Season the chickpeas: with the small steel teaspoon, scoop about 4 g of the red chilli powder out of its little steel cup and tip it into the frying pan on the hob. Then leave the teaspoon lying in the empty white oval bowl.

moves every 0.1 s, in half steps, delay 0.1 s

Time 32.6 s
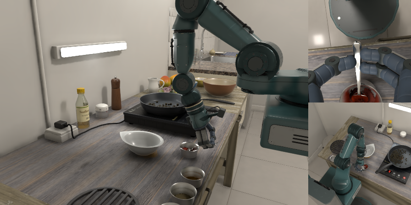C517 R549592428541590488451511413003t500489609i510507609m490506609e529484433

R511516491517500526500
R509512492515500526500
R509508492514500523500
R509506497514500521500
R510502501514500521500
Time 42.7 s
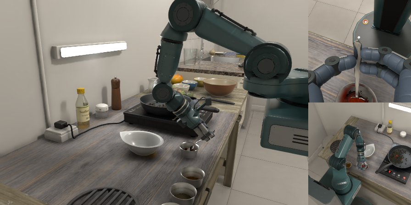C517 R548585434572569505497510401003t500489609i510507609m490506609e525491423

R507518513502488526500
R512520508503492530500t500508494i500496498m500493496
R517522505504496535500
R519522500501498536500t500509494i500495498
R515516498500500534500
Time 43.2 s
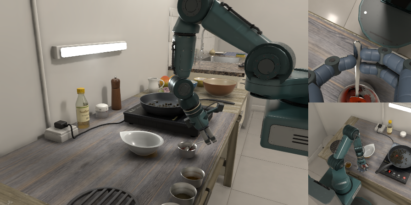C517 R550591438551585515505514401003t500489609i510507609m490506609e531486424

R511508499501500530500
R510498501501500523500t500510493
R509488499501502517500
R508480496502506513500
R506480495501506509500
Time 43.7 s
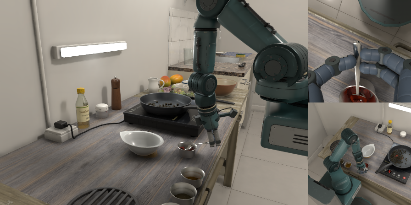C517 R552593437527595515501516401003t500489609i510507609m490506609e543482423

Rt500510492i500495498m500492495
hold
Rt500512491i500494498m500491495
hold
hold
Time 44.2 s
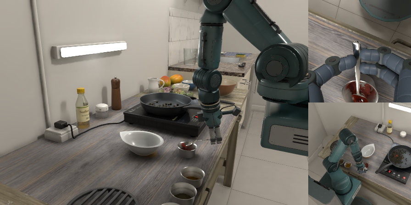C517 R553591436522596515497517401003t500489609i510507609m490506609e546479421

Rt500513489i500494497m500491494
hold
Rt500514488i500493497m500490494
hold
Rt500515488i500495500
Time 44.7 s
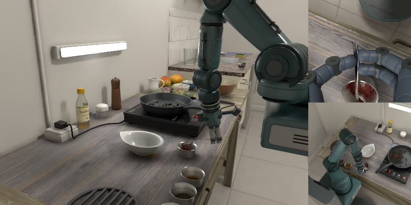C517 R553591436523596516497517401000t500491609i510503606m490503606e546479421

Rm500491496
Rt500515488i500493498m500490496
Ri500491496m500489495
Rt500515487i500490495m500488494
hold
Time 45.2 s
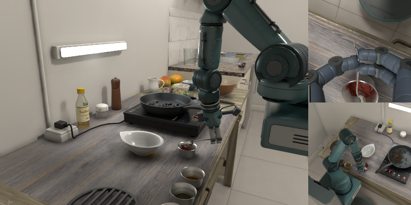C517 R553591436523596516497517401000t500493608i510504609m490503608e546479421

R502496501503500499500t500516486i500490494m500487493
R501482498508502488500e489494476
R499470496515504478500t500517484i500489493e476494461
R498464493520504470500e467496456
R495464494520502469500t500518484m500486492e470502455
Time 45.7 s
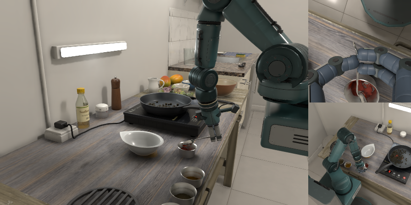C517 R553587436531593521498523403000t500493608i510503609m490503608e544478417

R495466494520500469500e469508459
R495470494518500468500t500519482i500488492m500485491
R495472496518498468500
R492476498518496468500
R490478497518492468500
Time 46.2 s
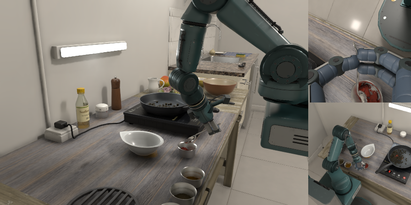C517 R551578435556575536506539408000t500493608i510503609m490503608e535481408

R490480497516492469500
R492482498516490469500
R491486501514488469500
R489488501514486469500t500519481i500487491m500484490
R491490503512484468500
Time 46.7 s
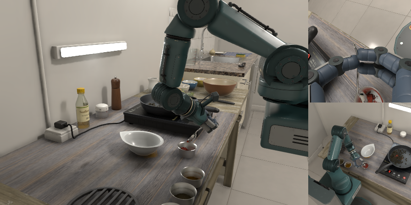C517 R549573434571550551527547416000t500493608i510503609m490503608e526490402

R491492503509482469500
R490494505509480471500
R492498506507478471500
R494502506506478475500
R496502505503486484500
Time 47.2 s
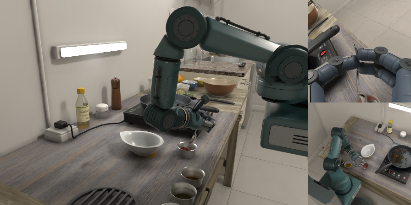C517 R545571435572526565551544426000t500493608i510503609m490503608e519501396

hold
R502498501
hold
R502502501500498500500
R497514503499494491500
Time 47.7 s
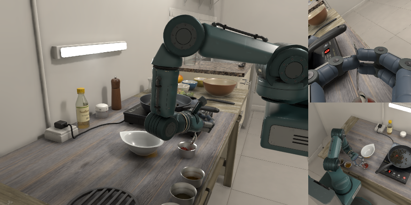C517 R544571436568518571561540431000t500493608i510503609m490503608e518504395

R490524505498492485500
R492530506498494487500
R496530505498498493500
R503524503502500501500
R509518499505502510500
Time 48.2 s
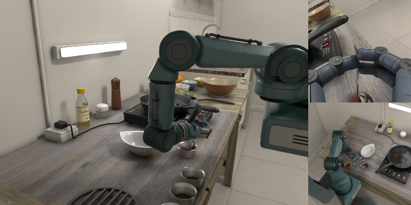C517 R542577437567513573567533434000t500493608i510503609m490503608e516513395

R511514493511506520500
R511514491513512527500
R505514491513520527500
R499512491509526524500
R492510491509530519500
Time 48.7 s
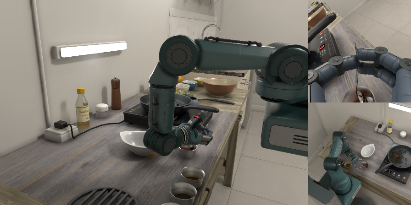C517 R544581435570517569554550432000t500493608i510504609m490503608e516515395

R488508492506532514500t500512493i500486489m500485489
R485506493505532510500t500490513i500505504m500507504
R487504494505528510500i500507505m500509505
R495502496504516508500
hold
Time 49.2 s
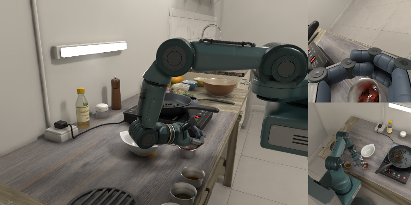C517 R540584432584524549527560425000t500505600i510498607m490498607e515517401

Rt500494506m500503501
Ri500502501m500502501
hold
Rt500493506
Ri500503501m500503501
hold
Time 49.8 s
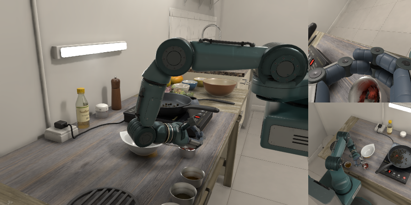C517 R540584432585524547525561425000t500503602i510500608m490500608e515517402

hold
hold
hold
hold
hold
hold
hold
hold
hold
hold
hold
hold
hold
Rt500493506m500504501
hold
hold
hold
hold
hold
hold
hold
Rt500492506
hold
hold
hold
hold
hold
hold
hold
hold
hold
hold
hold
hold
Ri500504501
hold
hold
Rt500493505
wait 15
Rt500493505
hold
hold
hold
hold
hold
hold
hold
hold
hold
hold
hold
hold
R502484501500514508500t500491506i500505502m500506502
R500470500499526518500t500486506i500511502m500511502
R499466502497532522500t500479507i500517502m500518502
R497468501500532521500t500479506i500517502m500518502
R496472501500532519500i500512501
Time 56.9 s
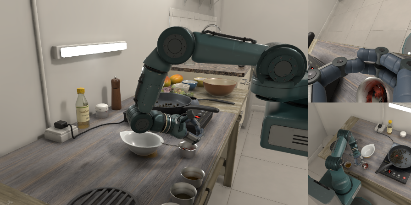C517 R540579431588534534506562422000t500493605i510508609m490508609e516509407

R496476501500532521500i500506500
R497480501500532521500t500498500
R497484501500532521500m500500499
R496488501502532520500t500501500i500500499
R492490500502532520500
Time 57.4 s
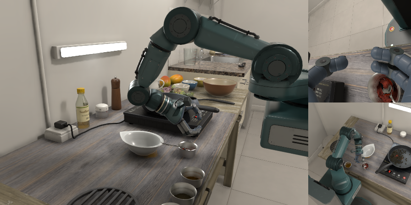C517 R538574431586551508472560425025t500480608i510519610m490519610e521498414

R490492497502532520500i500499499m500499499
R490492499502532520500i500499500m500499500
R490492499504532520500
R490492499504532520500
R489494496504532520500
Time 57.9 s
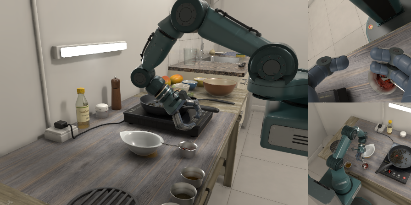C517 R535572430576564488444555438023t500481608i510518609m490518609e526491420

R486494498505532518500
R486494498507532519500
R488494498507532519500e524484503
R488494498507532517500e526486498
R486494498509532518500
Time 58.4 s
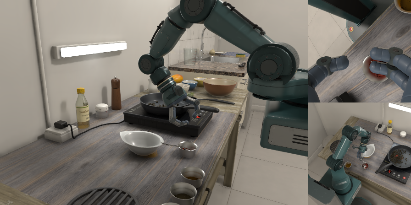C517 R531571429557577472420545461023t500481608i510518609m490518609e533486423

R485496500509534518500
R485496500510534516500
R487496500510532514500
R487498500512532514500
R489498503512534514500
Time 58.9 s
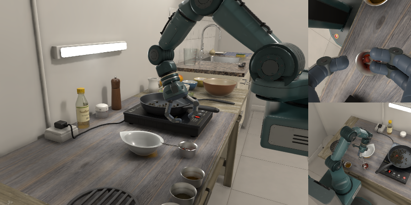C517 R526570428533587465406533494023t500481608i510518609m490518609e539481422

R489498503513534512500
R489500503514532510500
R489502501514534509500
R489504501514534509500
R489506503514534509500
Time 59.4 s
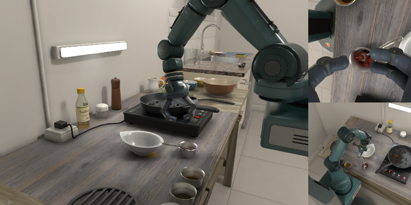C517 R521571429513594469406522527023t500481608i510518609m490518609e544477419

R489508503515534507500
R489508503515534505500
R489510503515534505500
R489512503514534502500
R489512503514534502500
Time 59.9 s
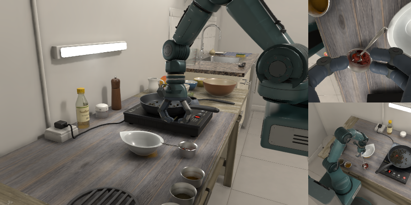C517 R518573429501598479417513555023t500481608i510518609m490518609e547475415

R489514503515536500500
R488516505513536500500
R488516505513534500500
R488516505511534497500
R490516505509534497500
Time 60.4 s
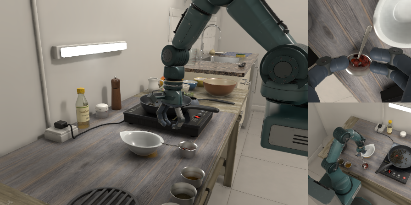C517 R514577430496600492439504579023t500481608i510518609m490518609e545476412

R494510505507522498500
hold
hold
hold
R504508499500506513500t500501500i500499500m500499500
